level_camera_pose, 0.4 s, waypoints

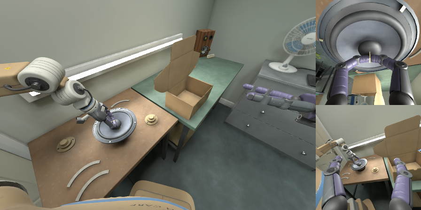R 241 169 217, -80 7 59, 58 36 74, 126, tips 0 -74 146, 0 74 147. L -209 432 303, 30 94 18, -51 0 86, 0, tips 0 11 130, 0 -4 130. Base. Head 12 45. Camera 523, 0 71 70, 100 0 0
R560542304420507559558536574126t500500500i500500500 L448608326530594518449500586000t500500500i500500500 B500500500 E500500

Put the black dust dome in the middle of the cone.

L449611325530594517449501586000t500497498i500504497
